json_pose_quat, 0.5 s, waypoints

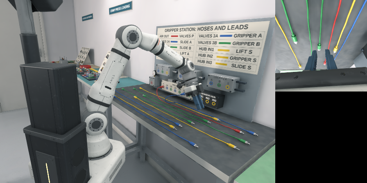R 370 -459 71, -23 -43 -87, 89 -46 0, 21. Base. Camera -528 -422 408, 90 32 -30, 34 -94 2
{"arm": {"position": [0.370, -0.459, 0.071], "rotation": [0.129, 0.826, 0.504, -0.217], "gripper": 0.021}, "base": [0.000, 0.000, 0.000]}

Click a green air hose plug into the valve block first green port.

{"arm": {"position": [0.342, -0.495, 0.039], "rotation": [0.114, 0.857, 0.449, -0.228]}}
